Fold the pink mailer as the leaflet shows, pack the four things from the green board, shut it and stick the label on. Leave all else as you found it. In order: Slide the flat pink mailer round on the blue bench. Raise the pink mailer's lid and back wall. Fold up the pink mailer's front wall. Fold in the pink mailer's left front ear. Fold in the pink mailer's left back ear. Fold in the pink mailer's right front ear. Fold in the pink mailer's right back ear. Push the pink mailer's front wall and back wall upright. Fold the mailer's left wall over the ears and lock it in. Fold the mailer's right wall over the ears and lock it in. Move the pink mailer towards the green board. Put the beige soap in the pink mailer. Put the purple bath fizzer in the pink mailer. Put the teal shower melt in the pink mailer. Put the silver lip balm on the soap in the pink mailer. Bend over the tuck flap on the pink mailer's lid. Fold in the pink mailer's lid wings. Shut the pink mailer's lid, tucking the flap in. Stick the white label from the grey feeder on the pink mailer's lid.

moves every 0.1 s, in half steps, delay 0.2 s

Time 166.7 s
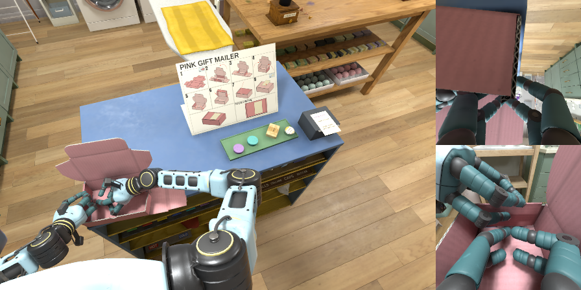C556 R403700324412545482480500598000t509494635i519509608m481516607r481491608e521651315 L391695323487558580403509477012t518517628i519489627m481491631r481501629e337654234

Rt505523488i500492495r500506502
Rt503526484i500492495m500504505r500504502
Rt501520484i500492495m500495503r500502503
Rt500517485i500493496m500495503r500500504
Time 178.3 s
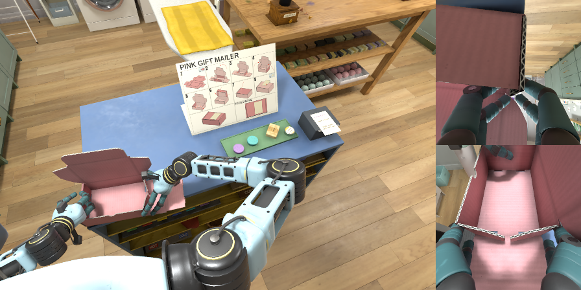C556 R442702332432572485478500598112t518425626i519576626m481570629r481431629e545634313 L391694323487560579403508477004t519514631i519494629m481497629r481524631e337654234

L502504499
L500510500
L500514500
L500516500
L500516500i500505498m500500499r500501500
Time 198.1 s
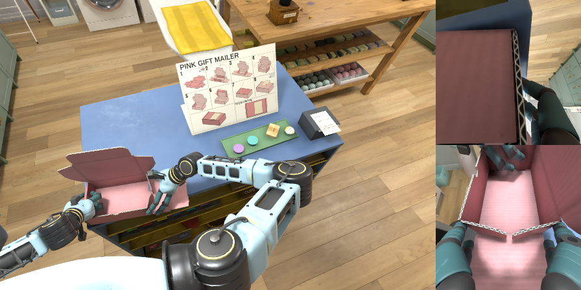C556 R446702332432572486480500598112t519428628i519576626m481570629r481431629e548633311 L394702327488570570401498484003t518513631i519493628m481495627r481515634e340656242

Lt501484496
Lt500481493
Lt500478490
hold
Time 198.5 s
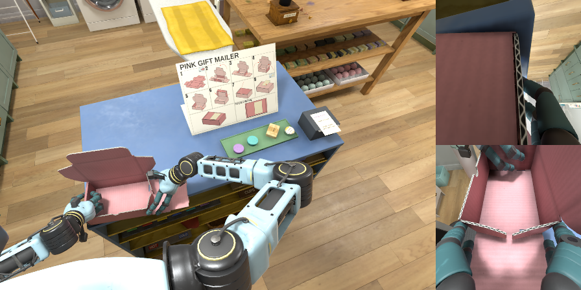C556 R446702332432572486480500598112t519428628i519576626m481570629r481431629e548633311 L394702327487568572401498484003t519513634i519493628m481494628r481515634e340656241

hold
L501514502515500501500
L501516504521500501500
L499518504526500502500
L499520504528502501500
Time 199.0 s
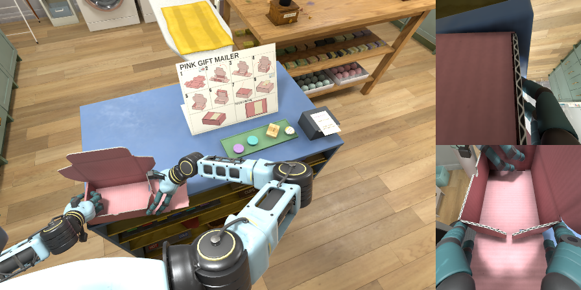C556 R446702332432572486480500598112t519428628i519576626m481570629r481431629e548633311 L394702327486567573401497484003t519512633i519493628m481494628r481515634e340656241

L499522504526500502500
hold
hold
L498526507
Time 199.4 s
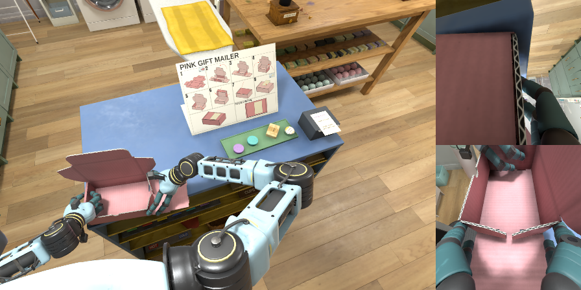C556 R446701331431572487480499598112t518428628i519576626m481570629r481431629e548633310 L394701326486564576401496485003t519512633i519493628m481494628r481515635e340657240

hold
hold
L498526507511500496500
L499524509507500496500
L499524509507500496500
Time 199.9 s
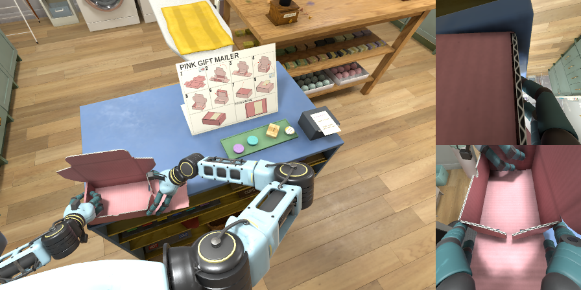C556 R446701331431571487480498598112t518428628i519576626m481570629r481431629e548633310 L394701326486563576401496485003t519512633i519493628m481494628r481515635e341657240

L498522507510500497500
hold
hold
hold
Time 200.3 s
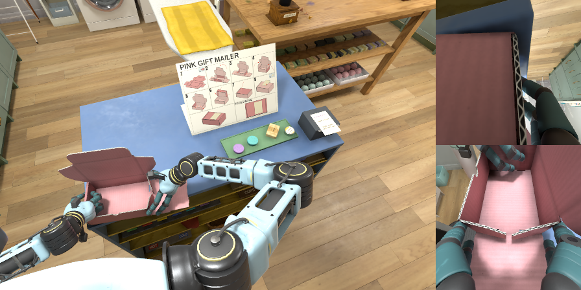C556 R446702332432572486480500598112t519428628i519576626m481570629r481431629e548633310 L394702327487567573401497485003t519512633i519493628m481494628r481515635e340656241

hold
Lt500508500i500497502m500497502r500505500
Lt500511499i500495503m500495503r500508500
Lt500514499i500494504m500494504r500510500
Lt500509499i500494503m500497502
Lt500498500m500501499r500499500
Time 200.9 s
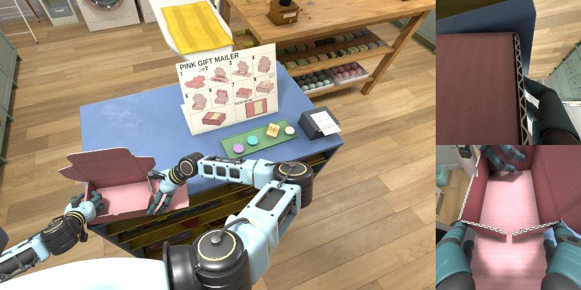C556 R446702332432572486480500598112t519428628i519576626m481570629r481431629e548633311 L394702327488567573401498486012t519519632i519491630m481492630r481520635e340656241

Lt500493501i500495501r500495500
Lt500492501i500496500r500494500
Li500497499m500501499
Li500499498
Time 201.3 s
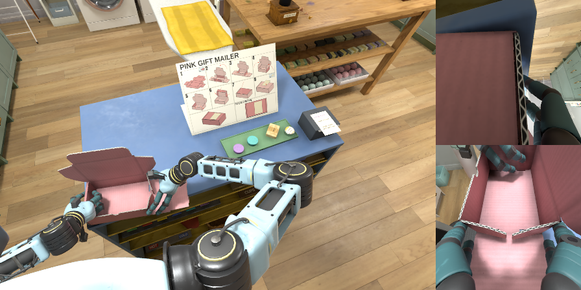C556 R446702332432572486480500598112t519428628i519576626m481570629r481431629e548633311 L394702327488567574401498486014t519520633i519490630m481491630r481521635e340656241

Li500501498
Lt500498500i500503499r500498500
Lr500497500
Lt500497500i500502501
Lt500497499r500496499
L497516503513498502500
L497510503506498500500
L499504503497500499500t500499499
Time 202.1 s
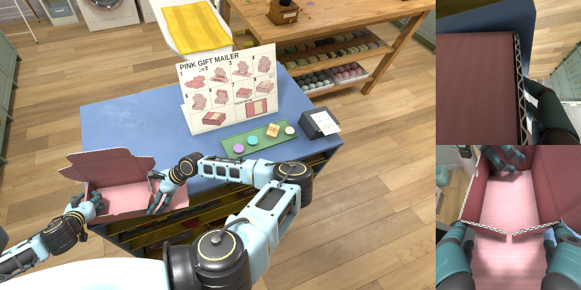C556 R446702332432572486480500598112t519428628i519576626m481570629r481431629e548633311 L394702327488567573401498486009t519516633i519491629m481492629r481518635e340656241

L497502505486500496500t500500499
L497500505475502495500r500498499
L498502507467502494500
L500502506461502492500t500500501r500502501
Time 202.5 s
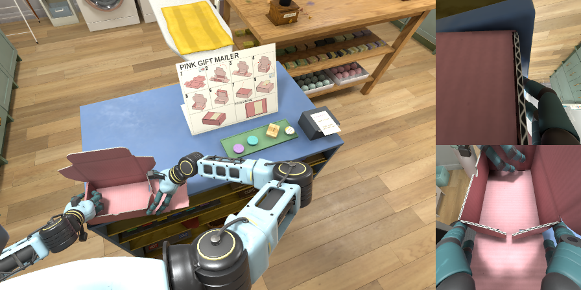C556 R446702332432572486480500598112t519428628i519576626m481570629r481431629e548633311 L394702327489570571401498485009t519516632i519491629m481492629r481517635e340656242

L501502504470500493500r500503501
L503502501482500495500i500501500r500504502
Li500501500r500503501
Lr500501501
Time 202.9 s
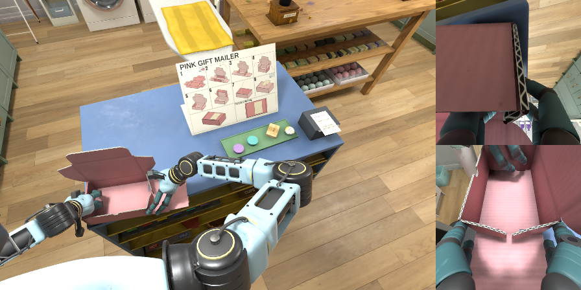C556 R446702332432572486480500598112t519428628i519576626m481570629r481431629e548633311 L394703328491582557401499486009t519517633i519491629m481492629r481518635e340655247

Lt500498499r500499499
Lt501498499r500498499
L500500500t501497498i500503501r500498499
Li500506501
Lt500496499i500507501r500497500
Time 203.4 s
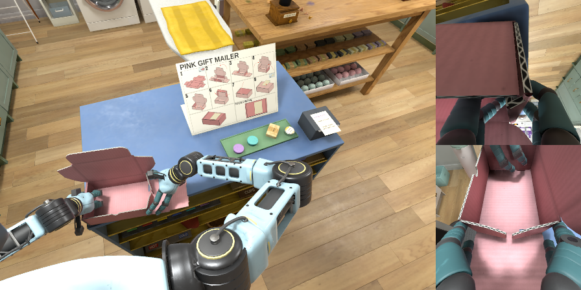C556 R446702332432572486479500598112t519428628i519576626m481570629r481431629e548633311 L394703328492584554401499486009t519517633i519492629m481492629r481519635e341655248

Li500507500r500496499
Lt499495499i500506499r500494498
Lt499494499i500504498r500493498
hold
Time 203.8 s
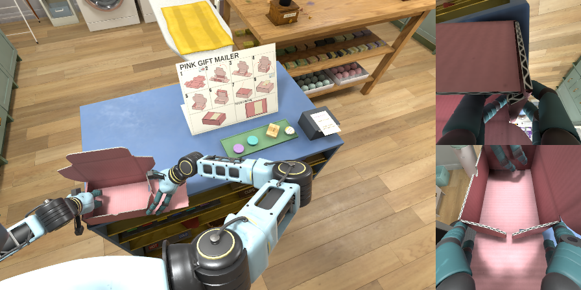C556 R446702332432572486479500598112t519428628i519576626m481570629r481431629e548633311 L394703328492584554401500486006t519517633i519495631m481492629r481519635e341655248

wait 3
L501502496514500504500
L502500493530500507500
L501500489540500508500
L501500489543502509500
L502502493536502507500t500501500i500499500r500499500
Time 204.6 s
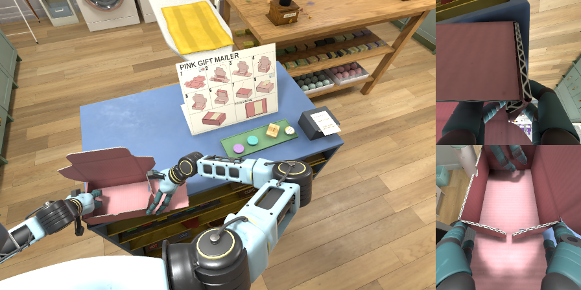C556 R446702332432572486479500598112t519428628i519576626m481570629r481431629e548633311 L394703328491581558401499486006t519516633i519495630m481492629r481518635e341655246

L501506496529502505500i500498499
L502510499520500504500t501501499i500497499
L502514499516500503500r500498499
L500516500513500502500t500498499r500497498
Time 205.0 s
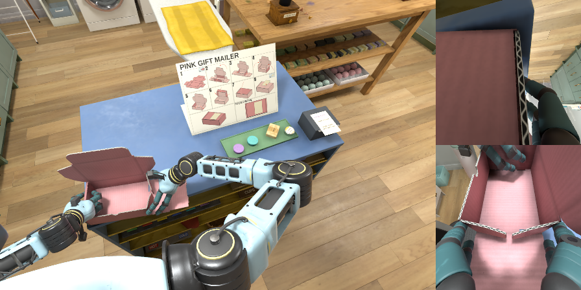C556 R446702332432572486479500598112t519428628i519576626m481570629r481431629e548633311 L394702327489568572401499486007t519517633i519494630m481492629r481519635e340656241

Lt500497499r500496497
L498516501511500503500
hold
hold
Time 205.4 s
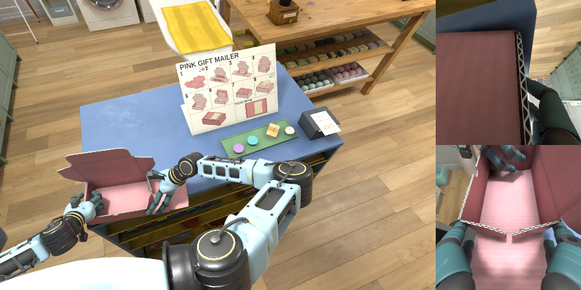C556 R446702332432572486479499598112t518428628i519576626m481570629r481431629e548633311 L394702327489566574401498486009t520518632i519492629m481492629r481520635e340656240

Lt499499501i500502501r500498501
Lt499498501i500512495r500495501
Lt498497502i500514493r500493501
Lt498495501r500493501
L498514501t499494500r500491500
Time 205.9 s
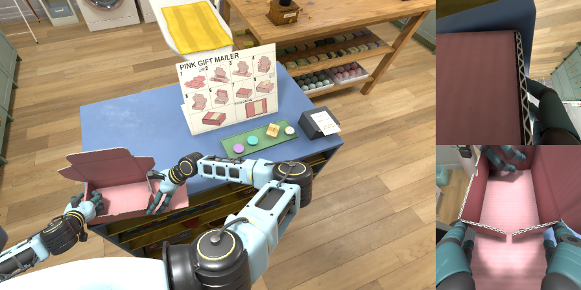C556 R446702332432572486479500598112t519428628i519576626m481570629r481431629e548633311 L394702327489567574401498487008t519518633i519494629m481492629r481520635e340656241

Lt500494498r500490498
Lt501494496r500492497
Lt501495495r500497498
hold
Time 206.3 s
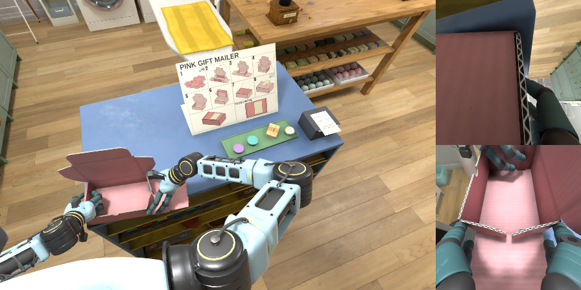C556 R446702332432572486479500598112t519428628i519576626m481570629r481431629e548633311 L394702327488567573401498486005t518516634i519495628m481492629r481518637e340656241

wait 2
Lt500499501r500497498
Lt500498502
Lt499496503r500496497
Lt499494502r500493497
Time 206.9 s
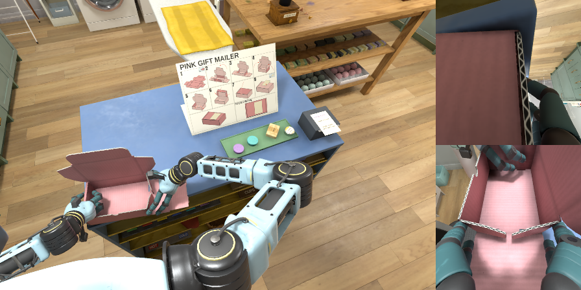C556 R446702332432572486479500598112t519428628i519576626m481570629r481431629e548633311 L394702327489567574401498487006t519518633i519496628m481492629r481520635e340656241

Lt499493500r500491497
Lt500492497r500489498
L498512501511498501500
L498510501
L498508501508500499500
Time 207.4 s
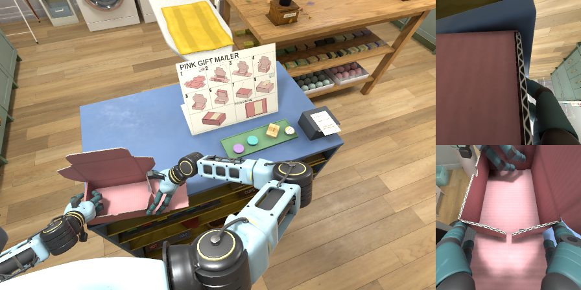C556 R446702332432572486479500598112t519428628i519576626m481570629r481431629e548633311 L394702327489567574401498487005t519517635i519496628m481492629r481519634e340656241

L499504498506500500500t501500498r500499500
Lt501500496
L499502498506500500500t501500495
Lt500497495r500496500
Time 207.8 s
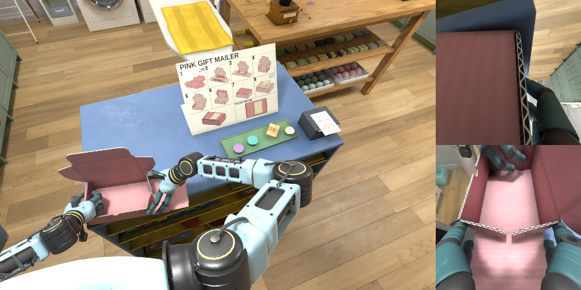C556 R446702332432572486479500598112t519428628i519575626m481570629r481431629e548633311 L394702327489568573401498486005t519517634i519495628m481492629r481518635e340656241

L499502498505500503500t500495497r500494499
L499502498505500503500t499494500r500492499
hold
hold
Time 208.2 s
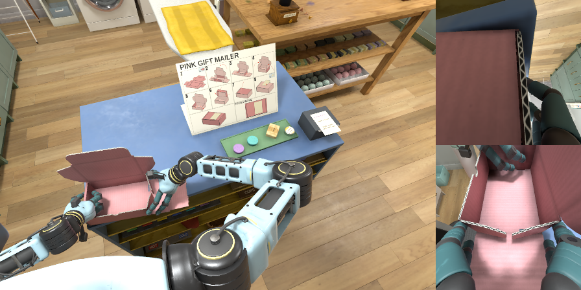C556 R446702332432572486479500598112t519428628i519575626m481570629r481431629e548633311 L394702327489568573401499486006t520518630i519496628m481492629r481520635e340656241

Lr500499499
Lr500498498
L500506500507500502500
L499510503509500501500r500495497
L499512503511500501500r500494498
L499516503513500502500r500492498
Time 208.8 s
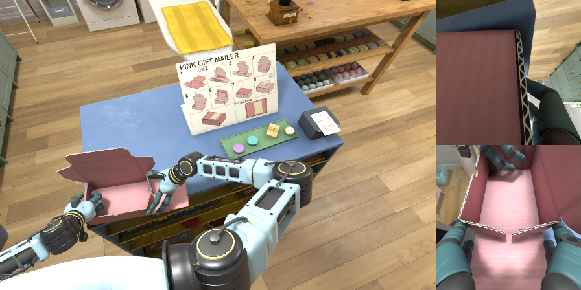C556 R446702332432572486479500598112t518428628i519575626m481570629r481431629e548633311 L394702327488567573401498486005t519517631i519496628m481492629r481520635e340657241

L497520505r500491499
L497522505516500503500
hold
Lr500499500
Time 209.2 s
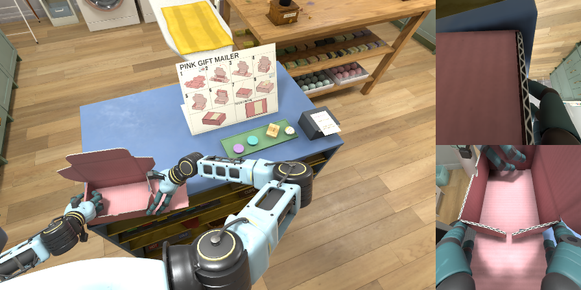C556 R446702332432572486479500598112t518428628i519575626m481570629r481431629e548633311 L394702327488566574401498486005t519517631i519496628m481492629r481519634e341657240

Lr500498500
Lr500497499
Lr500495499
Lr500493498
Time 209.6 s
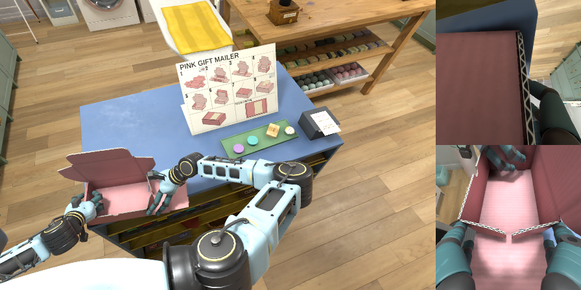C556 R446702332432572486479500598112t519428628i519575626m481570629r481431629e548633311 L395702327488567573401498486005t519517631i519496628m481492629r481519635e341657241

Lr500491498
L495514504513500500500r500490497
L496508501508500499500
L496504501504500499500e496496501
L496498499499498498500r500499500
L496498501487500498500r500498500
L497498505475500495500
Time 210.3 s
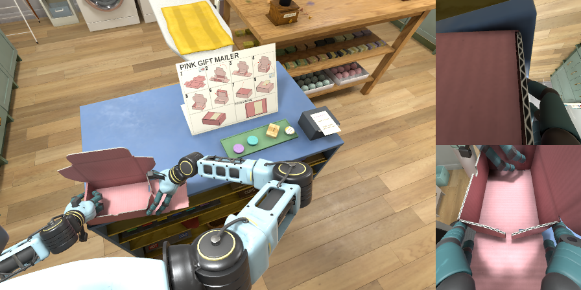C556 R446702332432572486479500598112t519428628i519575626m481570629r481431629e548633311 L394703327489568572401498486005t519517631i519496628m481492629r481519635e340656241

L498498507467502494500r500496500
L500500506462502493500r500495500
L501498504471502495500
Lr500495499
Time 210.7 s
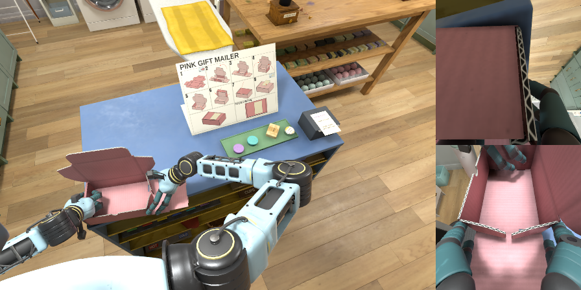C556 R446702332432572486479500598112t519428628i519575627m481570629r481431629e548633311 L394703328489576564401499485005t519517631i519496628m481492629r481519635e340655245

hold
hold
hold
hold
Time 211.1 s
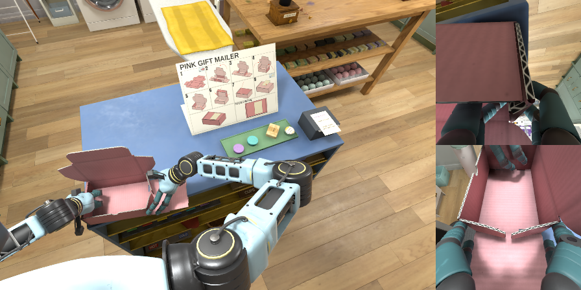C556 R446702332432572485479500598112t519428628i519575627m481570629r481431629e548633311 L394703328491583555401499486005t519517631i519495628m481492629r481518635e341655248

Lt500499500i500487503m500497502r500501500
Lt500499500
Lt500499500i500486504
Lt500499500i500486503r500499500
L499500498499500498500i500491502r500498500
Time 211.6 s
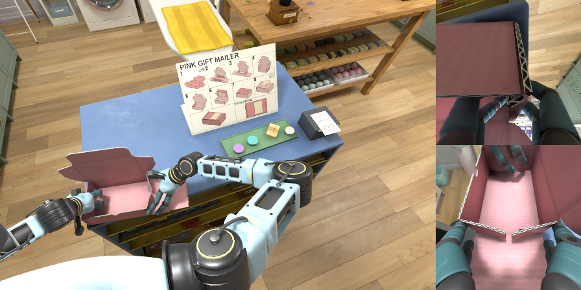C556 R446702332432572486479500598112t518428628i519575626m481570629r481431629e548633310 L394703328492584554401499486015t519517632i519486631m481490630r481519635e341655248

Li500496501r500497499
hold
L500502500
hold
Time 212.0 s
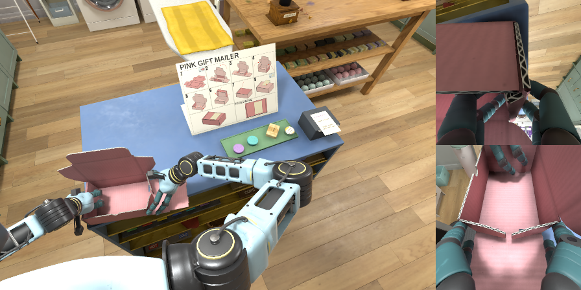C556 R446702332432572486479500598112t518428628i519575626m481570629r481431629e548633310 L394702328492584554401500486021t519518632i519480632m481488631r481519635e340654248

hold
Li500507499m500501500r500504500
Li500514496m500502500r500506500
Lr500508500
Li500508498m500502500r500504500
Lt500497499i501503499m500501500r500499500
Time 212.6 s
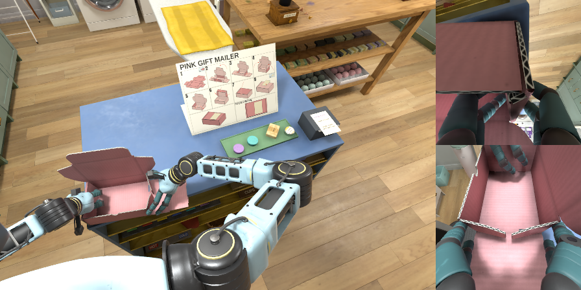C556 R446702332432572486479500598112t518428628i519575626m481570629r481431629e548633311 L394703328493584554401500486016t519518632i519486631m481489631r481522634e340654248

Li501502500m500499500
Li501502500r500497500
hold
L499500498
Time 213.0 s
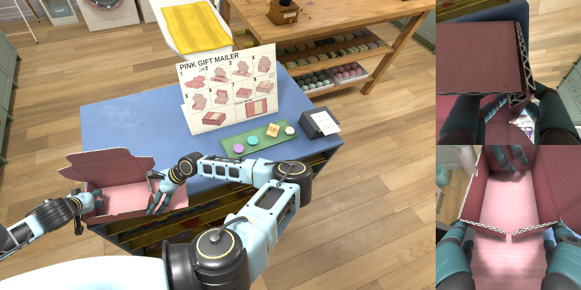C556 R446702332432572486479500598112t518428628i519575626m481570629r481431629e548633311 L394703328492584554401500486013t519518632i519488631m481489631r481522634e340654248

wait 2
L501500496514500504500
L502500493527500506500
L501498489540500508500
L501498489543500509500
L501498491533500506500
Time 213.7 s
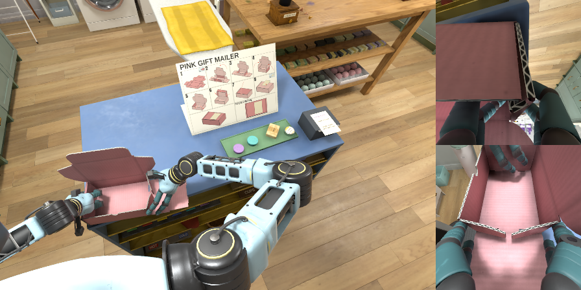C556 R446702332432572486479500598112t518428628i519575626m481570629r481431629e548633311 L394703328491581558401499486013t519518632i519488631m481489631r481522634e340655247

L503500495520500504500
hold
L501500497i500504499
Li500506498
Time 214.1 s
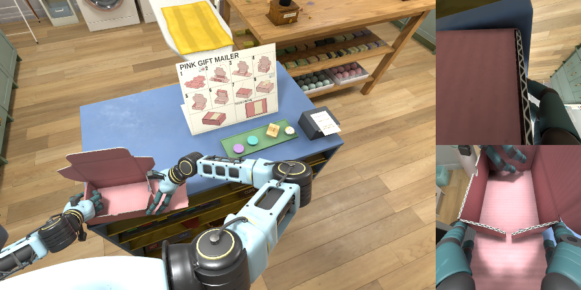C556 R446702332432572486479500598112t518428628i519575626m481570629r481431629e548633311 L394702327489569572401499486013t519517632i519488631m481489631r481522634e340656241

hold
hold
hold
Li500510495
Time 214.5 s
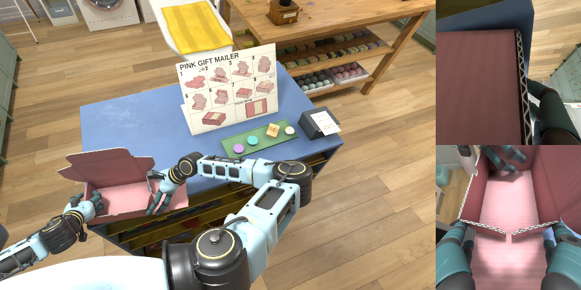C556 R446702332432572486479500598112t518428628i519575626m481570629r481431629e548633311 L394702327489568572401498486012t519517632i519490631m481489631r481522634e340656241

Li500515493
Li500513493
Lt500497499i500510495
Lt500496499i500507496
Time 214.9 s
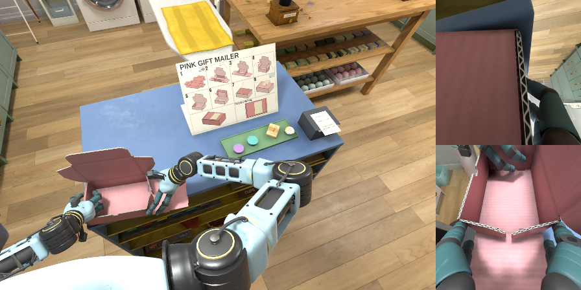C556 R446702332432572486479500598112t518428628i519575626m481570629r481431629e548633311 L394702327488568572401498486006t519517632i519495629m481489631r481522634e340656241

hold
Li500506497
hold
hold
L500504500507500502500
L500508500511500501500
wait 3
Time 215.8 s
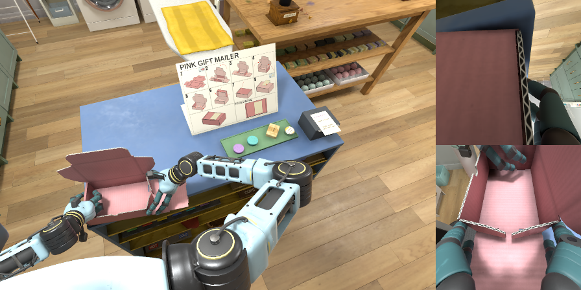C556 R446702332432572486479500598112t518428628i519575626m481570629r481431629e548633311 L394702327488567573401498486006t519517632i519496629m481489631r481522634e340656241

hold
hold
Lt500507500
Lt500511499
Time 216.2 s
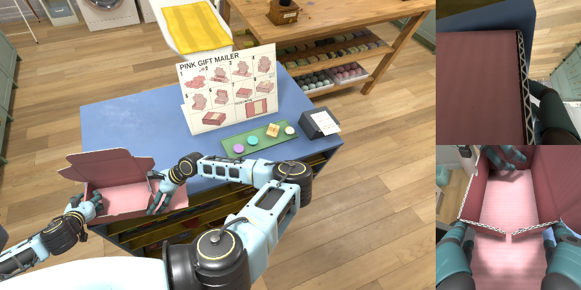C556 R446702332432572486479500598112t518428628i519575627m481570629r481431629e548633311 L394702327488567573401498486006t519517632i519496629m481489631r481522634e340656241

Lt500514499
Lt500505500
Lt500497500
Lt500493501
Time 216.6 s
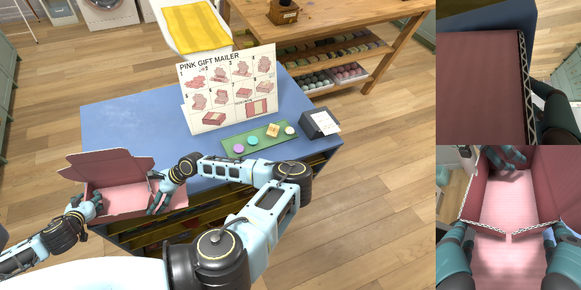C556 R446702332432572486479500598112t518428628i519575627m481570629r481431629e548633311 L394702327489567573401499486016t519529631i519497628m481489631r481522634e340656241

Lt500494500r500499500
hold
hold
L496510501509500503500
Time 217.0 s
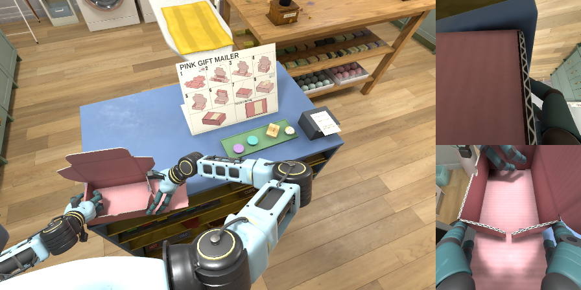C556 R446702332432572486479500598112t518428628i519575626m481570629r481431629e548633311 L394702327489567573401499486010t519522632i519497628m481489631r481522635e340656241

L497514503511500503500
L497516503r500499500
L495520504513500502500r500498500
L496522506
L494524506516498503500i500506497r500497500
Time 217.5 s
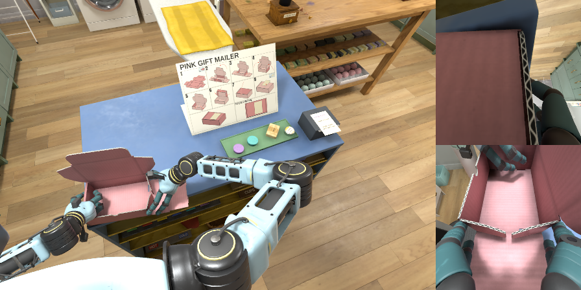C556 R446702332432572486479500598112t518428628i519575626m481570629r481431629e548633311 L395702327489567574401498486009t519522631i519497628m481489631r481522635e340656241

L493524504i500507496r500496499
Li500508495r500495499
Lr500494498
hold
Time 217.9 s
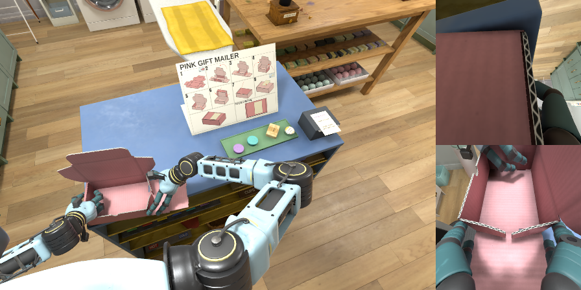C556 R446702332432572486479500598112t518428628i519575627m481570629r481431629e548633311 L395703327488566574401498486008t519522631i519498627m481489631r481522635e341657241

hold
L492526507
L492528509
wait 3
L491520505513498502500
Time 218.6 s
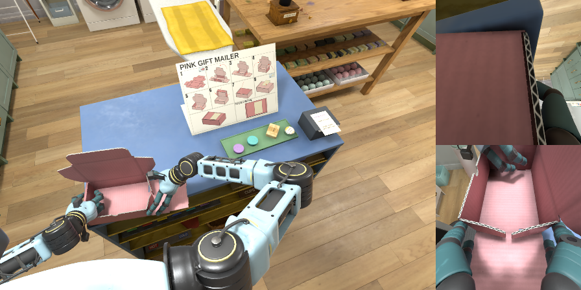C556 R446702332432572486479500598112t518428628i519575627m481570629r481431629e548633311 L395703327488567574401498486007t519522631i519499627m481489631r481523634e341657241

L492512502508498499500
L494506500506498500500
L495498497502500499500r500499500
L496496499493500498500t500499501r500498501
L496496501484500497500
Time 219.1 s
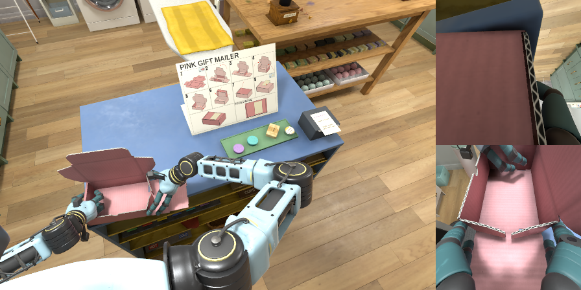C556 R446702332432572486479500598112t518428628i519575627m481570629r481431629e548633311 L395703327488568572401498486007t519522631i519499627m481489631r481522634e341657242

L497498503473500494500r500496501
L499500503468500494500r500495501
L501500502473502494500t500500499r500494500
hold
